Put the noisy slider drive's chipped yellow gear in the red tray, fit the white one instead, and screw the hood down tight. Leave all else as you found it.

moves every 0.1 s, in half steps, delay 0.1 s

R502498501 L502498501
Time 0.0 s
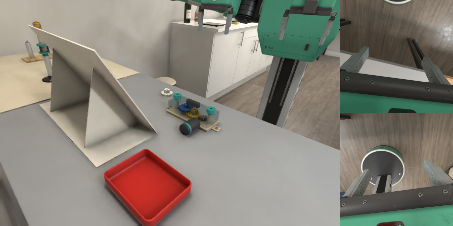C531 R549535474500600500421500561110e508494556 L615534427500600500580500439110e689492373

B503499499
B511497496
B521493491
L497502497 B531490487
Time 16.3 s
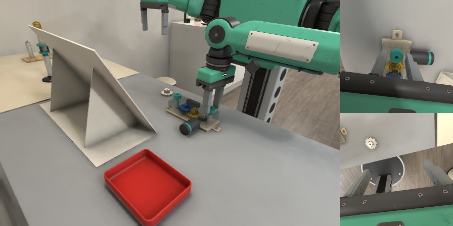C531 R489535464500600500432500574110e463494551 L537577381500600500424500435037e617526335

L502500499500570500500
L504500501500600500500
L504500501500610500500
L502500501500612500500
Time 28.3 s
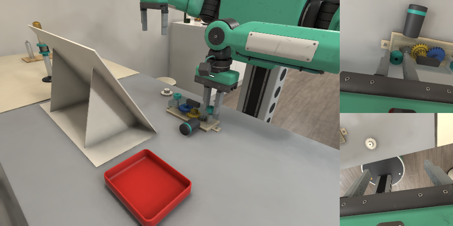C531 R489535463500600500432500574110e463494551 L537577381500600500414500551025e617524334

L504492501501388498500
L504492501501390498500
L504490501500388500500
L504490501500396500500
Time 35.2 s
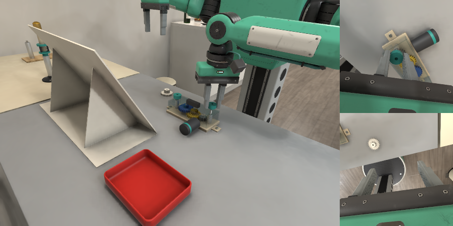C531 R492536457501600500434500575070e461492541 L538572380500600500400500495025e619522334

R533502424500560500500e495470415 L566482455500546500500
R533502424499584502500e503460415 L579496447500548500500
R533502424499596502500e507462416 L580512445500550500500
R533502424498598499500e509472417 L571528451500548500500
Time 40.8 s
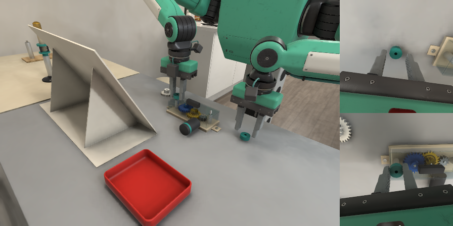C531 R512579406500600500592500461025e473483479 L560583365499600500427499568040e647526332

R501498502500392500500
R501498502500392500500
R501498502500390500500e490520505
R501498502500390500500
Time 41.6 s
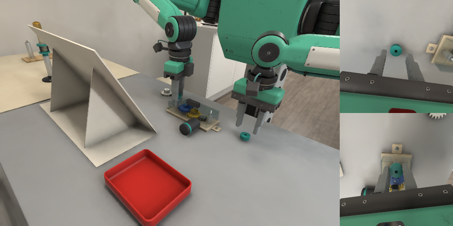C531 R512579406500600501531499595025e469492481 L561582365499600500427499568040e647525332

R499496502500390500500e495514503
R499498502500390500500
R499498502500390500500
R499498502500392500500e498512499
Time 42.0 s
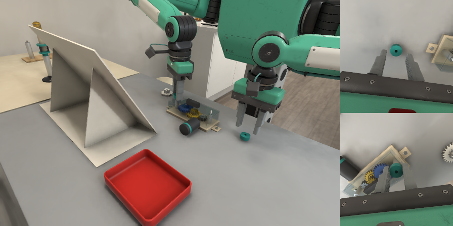C531 R512579406500600501451499587025e467495482 L561582365499600500427499568040e647525332

R499496502500390500500
R499496502500390500500
R499496502500392500500
R499496502500392500500e498510499
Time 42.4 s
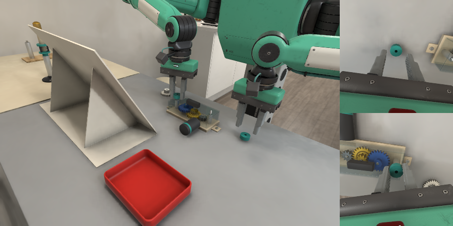C531 R512579406500600500403500523025e467498483 L561582365499600500427499568040e647525332

R499496502500400500500
R499496502500436500500
hold
hold
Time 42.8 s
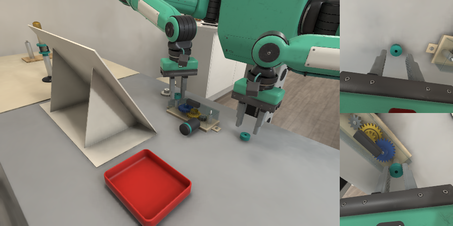C531 R512579406500600500403500475025e466499483 L561582365499600500427499568040e647525332

R501496502500500500500
R501496502500500500512
hold
hold
R501500502
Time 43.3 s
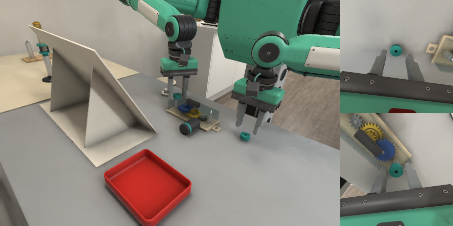C531 R512578406500600500403500474037e466499483 L561582365499600500427499568040e647525332

R499500502500508500500
R499500502500548500500
R501498502500590500500e503490497
R501498502500606500500
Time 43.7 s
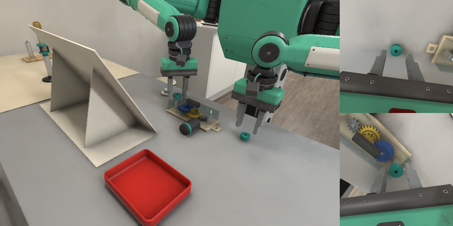C531 R512578406500600501400500499037e467498482 L561582365499600500427499568040e647525332

R501498502498610499500
R499498504500612500500e502490499
R499498504500612500500
R501498502500610500500e506486495
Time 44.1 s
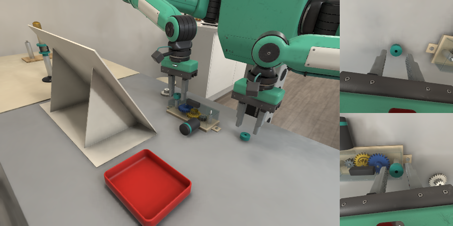C531 R512578406500600501433499574037e467495482 L561582365499600500427499568040e647525332

R501500502500610500500
R499498502500610500500
R501498502498612499500e505486497
R501498502498612499500
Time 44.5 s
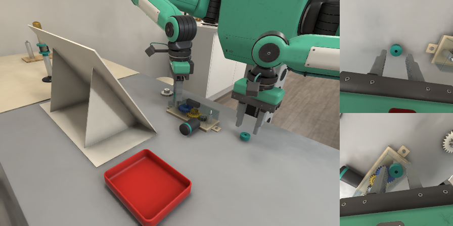C531 R512578406500600501510499599037e468492482 L561582365499600500427499568040e647525332

R501498502500612500500
R499498502500610500500e506486495
R499498502500610500500
R501498502500612500500e508482494
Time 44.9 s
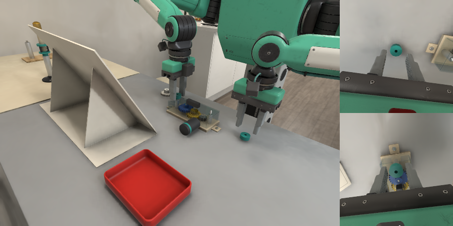C531 R512578406500600501581499559037e470488481 L561582365499600500427499568040e647525332

R501498502498612499500
R499498502500612500500
R499498502500610500500e513476491
R501498502500610500500
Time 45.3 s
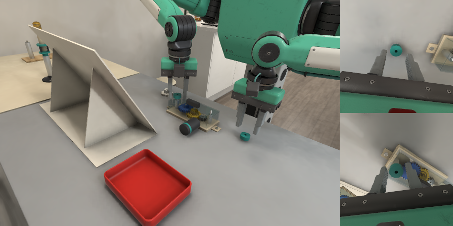C531 R512578406501600500597500478037e472484480 L561582365499600500427499568040e647525332

R501498502500612500500
R499498504500612500500
R499498504500612500500
R501498502500610500500e518472489
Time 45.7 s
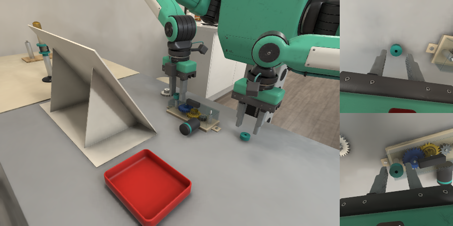C531 R512578406500600500547500412037e475478479 L561582365499600500427499568040e647525332

R501498502500610500500
R501498502500612500500
R501498502500604500500
R499498502500564500500
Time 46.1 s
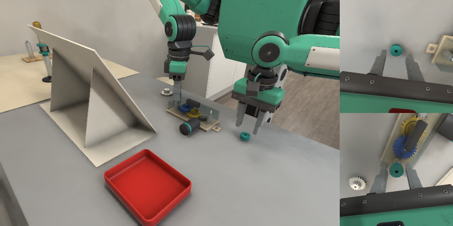C531 R512578406500600500467500406037e479472476 L561582365499600500427499568040e647525332

R499498502500522500463
hold
hold
hold
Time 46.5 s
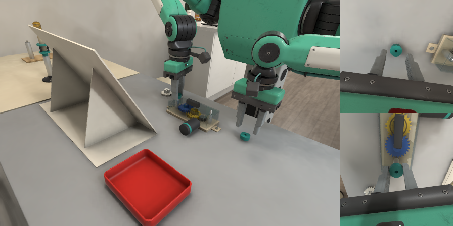C531 R512578406500600500450500414025e480471476 L561582365499600500427499568040e647525332

R499498502500492500500
R501498502500454500500
R501498502500412500500e483524507
R501498502500390500500
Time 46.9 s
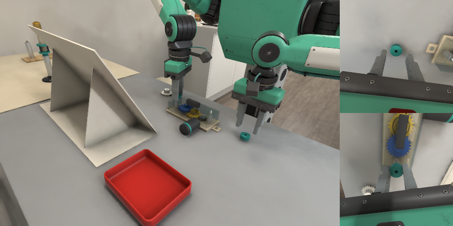C531 R512578406500600500471500404025e478474477 L561582365499600500427499568040e647525332

R501498502500388500500
R501496504500388500500
R501496504500388500500e483528507
R501496504500388500500
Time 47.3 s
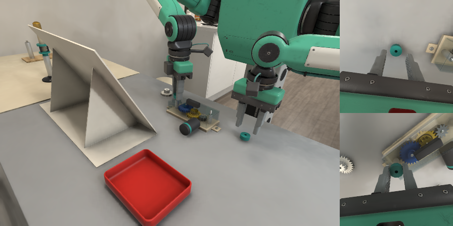C531 R512578406500600500553500415025e474480479 L561582365499600500427499568040e647525332

R501496502500390500500
R501496502500388500500e488524505
R501496504500388500500
R501494504500390500500
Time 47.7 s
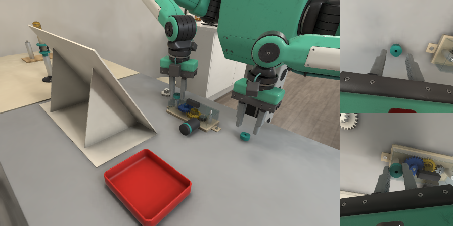C531 R512578406500600500599500484025e471485480 L561582365499600500427499568040e647525332

R501494504500390500500
R501494504500388500500e493518504
R501494504500388500500 L501498504
R501494504500388500500
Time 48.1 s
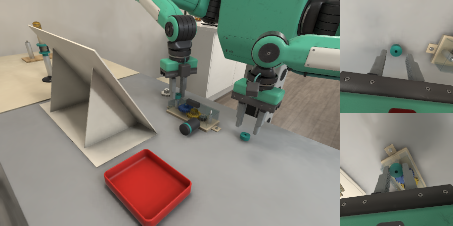C531 R512578406500600500578500563025e469490481 L561582365499600500427499568040e647525332

R501494504500390500500e496514501
R501492504500390500500
R501492504500388500500
R501492504500388500500
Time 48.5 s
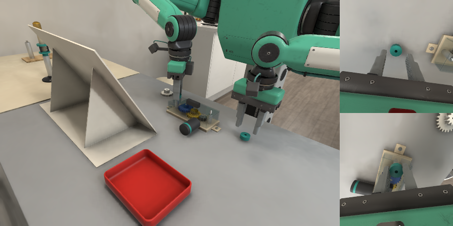C531 R512578406500600500505500600025e468493482 L561582365499600500427499568040e647525332

R501492504500388500500e498510499
R501492504500388500500e498508501
R501492502500388500500e498510499
R501492502500388500500
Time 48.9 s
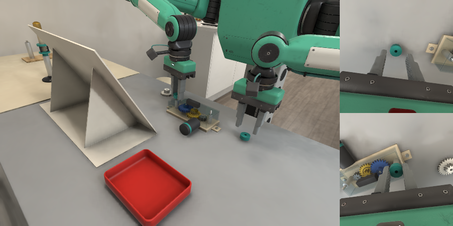C531 R512578406500600500428500570025e467496483 L561582365499600500427499568040e647525332

R501490502500390500500
R501490502499388502500
R501490502499396502500e498506501
R501490502500436500500e500498500
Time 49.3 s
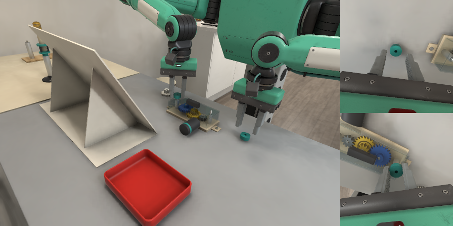C531 R512578406500600500400500493025e466499483 L560582365499600500427499568040e647525332

L501498502
R501490502500496500500
hold
hold
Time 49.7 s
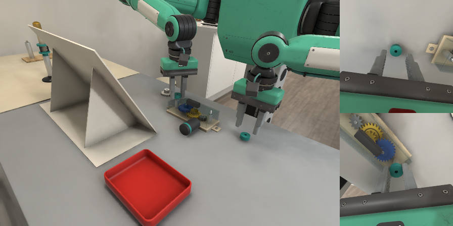C531 R512578406500600500403500474025e466499483 L560582365499600500427499568040e647525332

R501490502500500500512
hold
hold
hold
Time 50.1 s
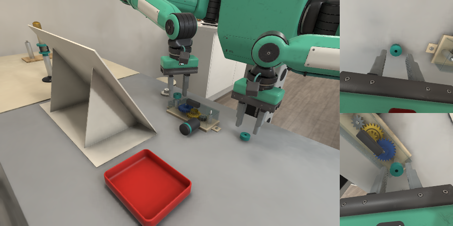C531 R513577406500600500403500474037e466498483 L561582365499600500427499568040e647525332

R499502504500508500500
R499502504500548500500
R499500504500590500500
R501498502500606500500e503490497
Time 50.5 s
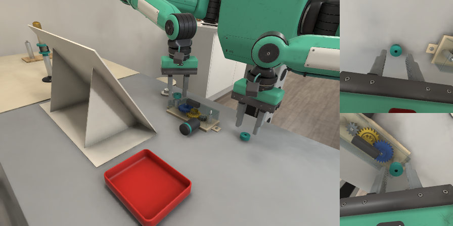C531 R512577406500600500400500509037e466498483 L561582365499600500427499568040e647526332

R501498502500610500500
R501498502500612500500
R501500502500614500500e503490497
R499500502500612500500
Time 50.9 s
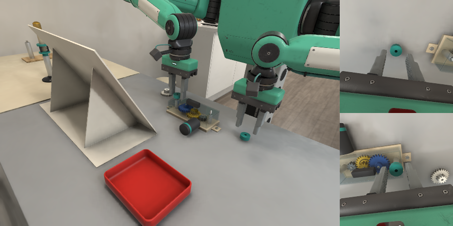C531 R512577406500600501441499581037e467495482 L561582365499600500427499568040e647525332

R499498502498610499500e505488497
R501498502498610499500
R501498504500612500500
R501500502500612500500e506486494
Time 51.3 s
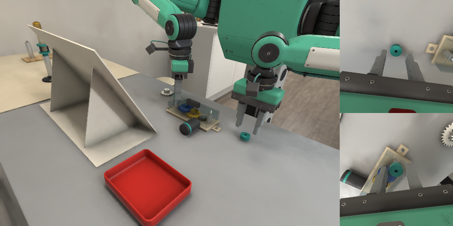C531 R512577406500600501521499598037e468492482 L561582365499600500427499568040e647526332

R499500502500610500500
R499498502500610500500
R501498502498612499500e508484494
R501498502498612499500
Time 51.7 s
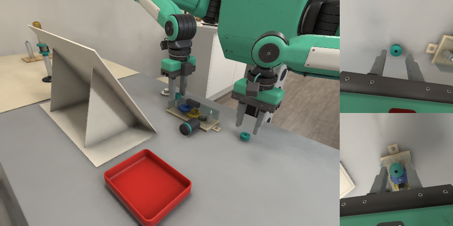C531 R512578406500600500587500549037e470488481 L560582365499600500427499568040e647525332

R499498502500610500500
R499500502500612500500e511480491
R499500502500612500500
R501498502500612500500
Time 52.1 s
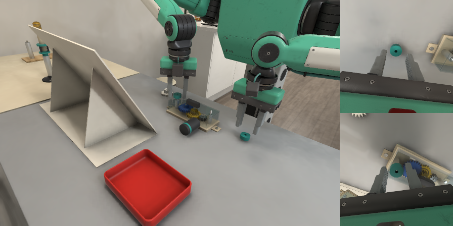C531 R512578406500600500595500468037e472484480 L561582365499600500427499568040e647525332

R501498502500612500500
R499498502500610500500e515474492
R501500504500610500500
R501498502500612500500
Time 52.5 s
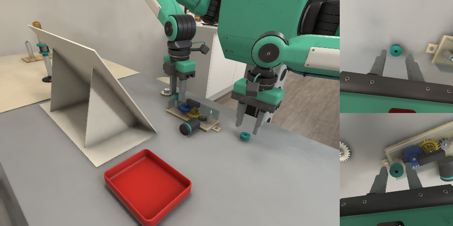C531 R512578406500600500539500408037e475478479 L561582365499600500427499568040e647526332

R501498502500612500500
R499498502500612500500
R499500504500604500500e521474487
R499498502499564502500
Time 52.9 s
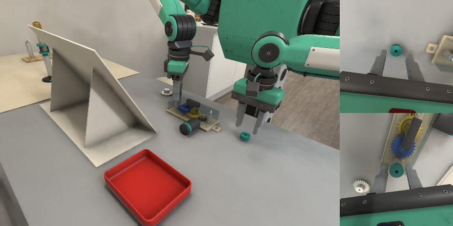C531 R512578406500600500458500409037e479472477 L561582365499600500427499568040e647525332

R501498502500522500463
hold
hold
hold
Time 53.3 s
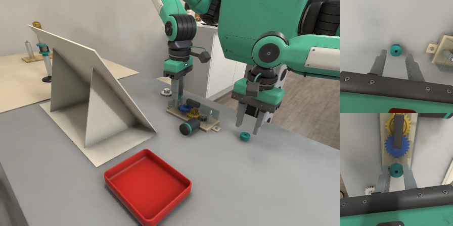C531 R512578406500600500449500414025e480471476 L561582365499600500427499568040e647525332

R499500504500490500500
R499498504500452500500
R499498504500412500500
R501498504500392500500
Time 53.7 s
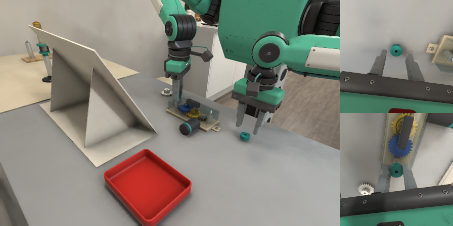C531 R512578406500600500482500402025e477474478 L561582365499600500427499568040e647525332

R501498504500388500500e481530507
R501498504500388500500
R501498504500390500500
R501496504500388500500
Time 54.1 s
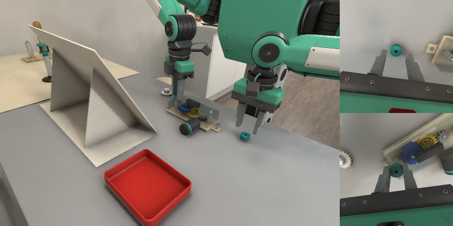C531 R512578406500600500562500421025e473481479 L561582365499600500427499568040e647525332

R501496504500388500500e488524505
R501496504500388500500
R501496504500390500500
R501496504500388500500
